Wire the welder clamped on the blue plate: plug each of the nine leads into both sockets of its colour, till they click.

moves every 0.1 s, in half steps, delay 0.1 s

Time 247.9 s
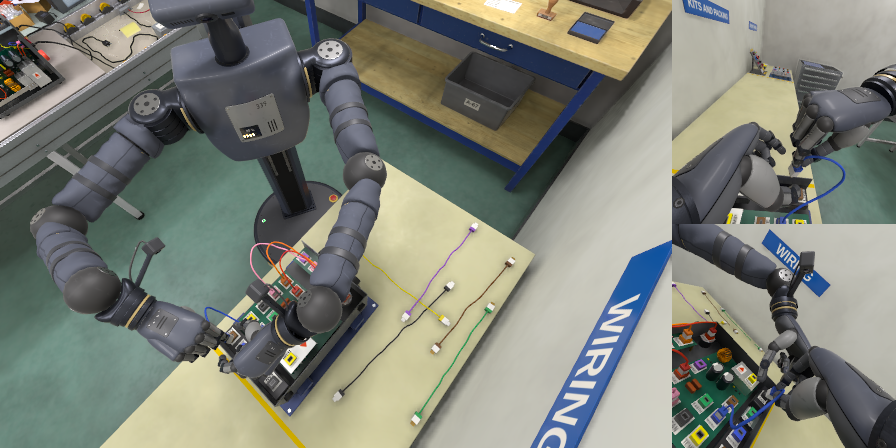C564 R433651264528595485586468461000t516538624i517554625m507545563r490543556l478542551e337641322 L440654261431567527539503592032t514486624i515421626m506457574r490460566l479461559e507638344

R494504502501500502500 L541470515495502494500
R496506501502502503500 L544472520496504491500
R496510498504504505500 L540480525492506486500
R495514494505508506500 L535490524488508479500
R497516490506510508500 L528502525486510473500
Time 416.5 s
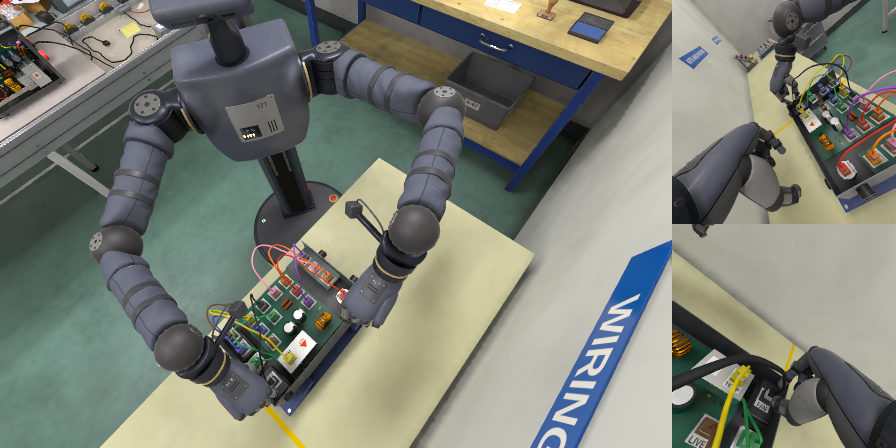C564 R450676242505600498575495435013t515526624i515566625m506543572r490540564l478540556e371645310 L503651280500600500566500575032t515486624i515421625m506457574r490460566l479461559e547620369

R493462490t500498500i500503500m500500502l500500502 L534478540
R492448489m500501501 L532478538
R490432490l500500502 L530478535
R493420493 L527482530
R495410494 L518488522
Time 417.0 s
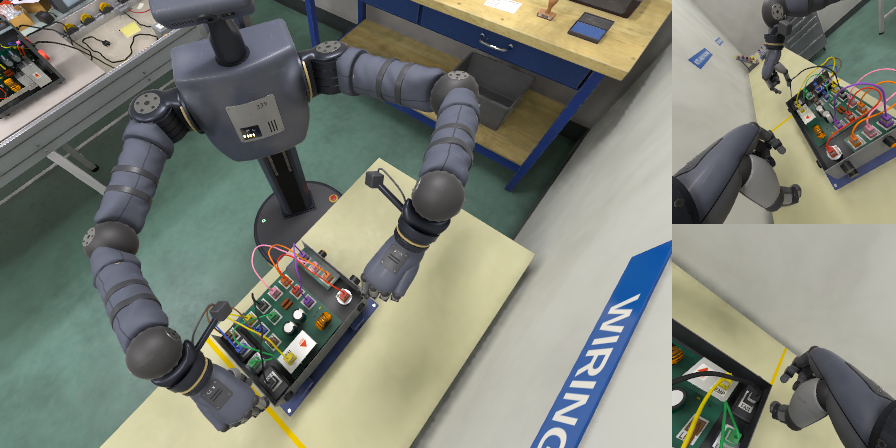C564 R448660239505600498576495435017t515524624i515570625m506544574r490540566l478540559e374637309 L512646289500600500566500575032t515486624i515421625m506457574r490460566l479461559e555619378

R496404495l501499501 L511492512
R495402494 L504496505
R490404490
R488414487 L500500500
R487428485
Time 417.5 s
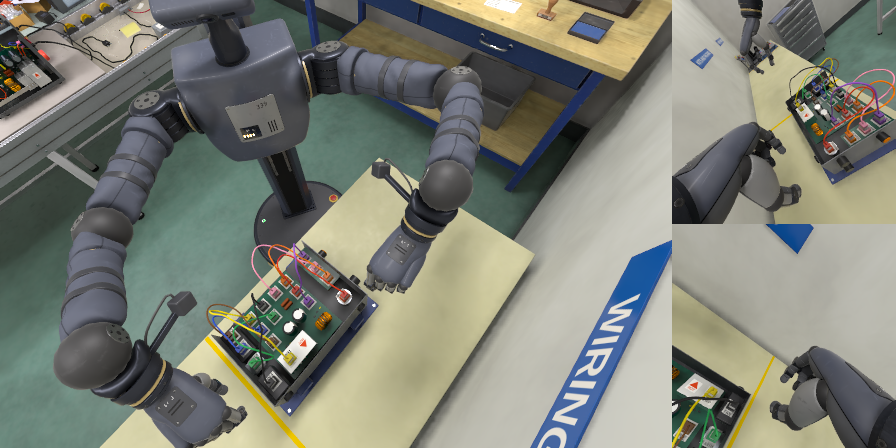C564 R446635237505600498576495435017t515524624i515570625m506544574r490540566l479539559e382621310 L513645291500600500566500575032t515486624i515421625m506457574r490460566l479461559e556619379

R489450488
R491472491
R495488494
hold
hold
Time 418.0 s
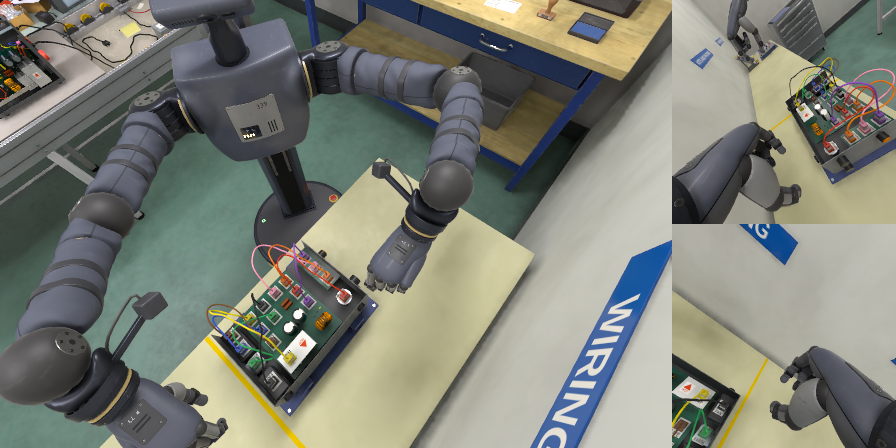C564 R444627235505600498576495435017t515524624i515570625m506544574r490540566l479539559e387615311 L513645291500600500566500575032t515486624i515421625m506457574r490460566l479461559e555619379

hold
hold
hold
hold
hold
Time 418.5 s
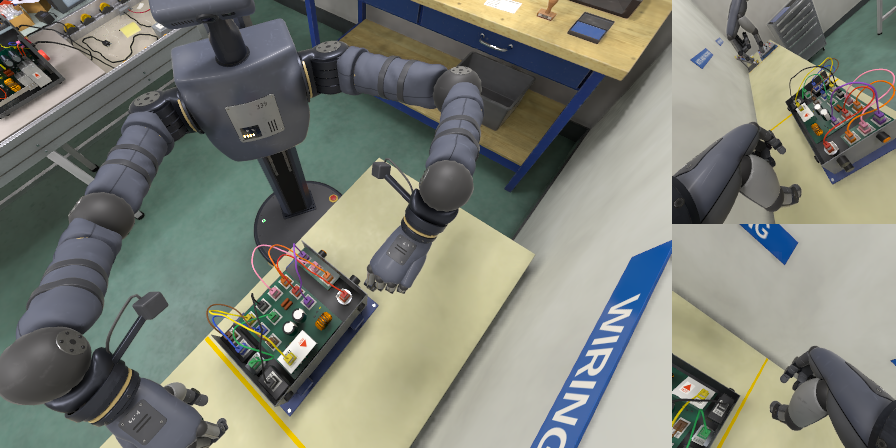C564 R444627235505600498576495435017t515524624i515570625m506544574r490540566l479539559e387615311 L513645291500600500566500575032t515486624i515421625m506457574r490460566l479461559e555619379

hold
hold
hold
hold
hold
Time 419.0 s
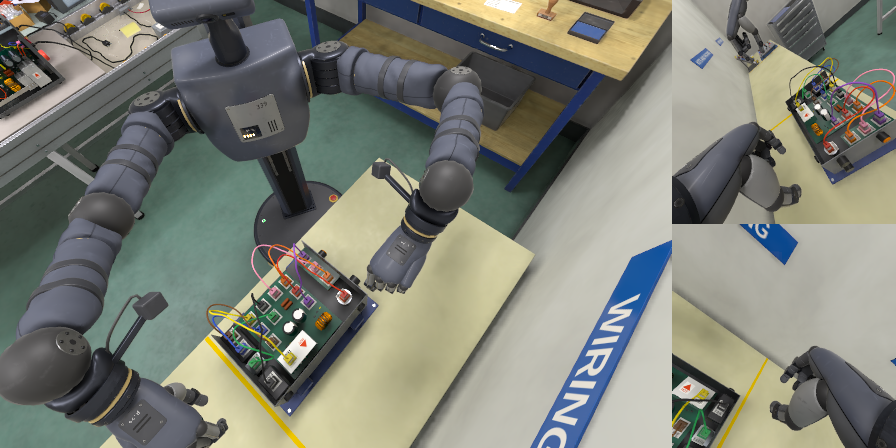C564 R444627235505600498576495435017t515524624i515570625m506544574r490540566l479539559e387615311 L513645291500600500566500575032t515486624i515421625m506457574r490460566l479461559e555619379

done
